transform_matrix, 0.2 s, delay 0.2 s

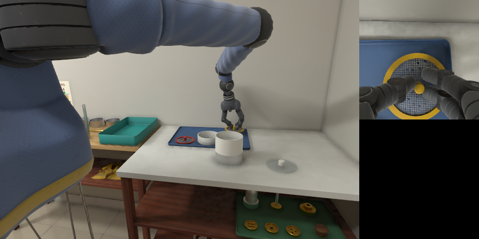R 1062 -308 60, 30 -12 -95, 10 -98 15, 8, tips 0 -16 176, 15 13 177, -15 16 178. Base. Camera -153 -566 461, 86 44 -28, 44 -90 -4
matrix: 0.949 0.102 0.300 1.062 0.143 -0.983 -0.117 -0.308 0.282 0.154 -0.947 0.060; gripper: 0.008; thumb: 0.000 -0.016 0.176; index: 0.015 0.013 0.177; middle: -0.015 0.016 0.178
base: 0.000 0.000 0.000

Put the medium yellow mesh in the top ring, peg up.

matrix: 0.953 0.078 0.292 0.996 0.119 -0.985 -0.125 -0.318 0.277 0.154 -0.948 0.115; gripper: 0.005; thumb: 0.000 -0.015 0.175; middle: -0.015 0.012 0.177
base: 0.000 0.000 0.001
